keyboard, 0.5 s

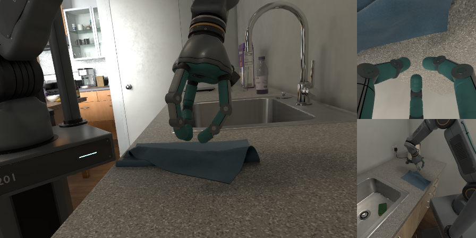R 11 98 351, -25 91 -33, 28 -26 -93, 21, tips 0 -18 146, 16 9 147, -16 9 147. Camera 1083, -2 21 98, 100 9 0

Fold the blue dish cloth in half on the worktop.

> d11 f1 s12 i2 q3 j1
